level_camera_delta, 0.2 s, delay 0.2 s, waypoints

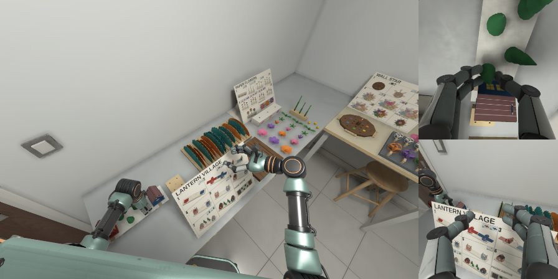R 88 553 370, -80 39 46, 50 0 87, 50, tips 0 -34 146, 12 33 146, -12 33 147. L -323 829 260, -6 100 3, -74 -6 67, 18, tips 0 18 145, 12 -17 146, -12 -15 147. Base. Camera 895, 0 77 64, 100 0 0

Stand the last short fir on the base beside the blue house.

R500500500500500500499t500500499i500500500m500500500 L500501500500500500486t500492497i500504499m500506498 B500500500
